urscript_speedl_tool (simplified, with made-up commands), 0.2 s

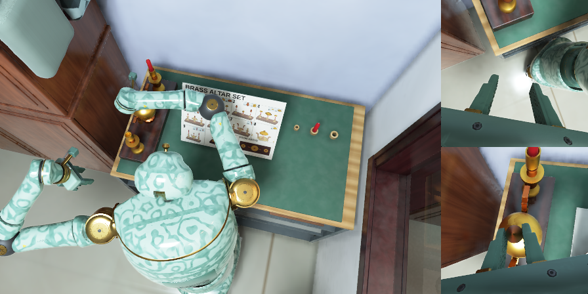R -361 1202 661, -9 85 52, 99 0 16, 23. L -519 1177 327, 22 95 20, 67 0 -74, 47. Base. Camera 1444, -2 94 35, 100 2 0

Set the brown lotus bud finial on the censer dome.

right: speedl(in_tool([-0.005, -0.001, 0.007, 0.00, 0.00, 0.00]), a=5)
right: rq_move(254)
left: speedl(in_tool([0.000, 0.000, 0.000, 0.00, 0.00, 0.00]), a=5)
left: rq_move(145)
set_base([0.000, 0.000, 0.00])
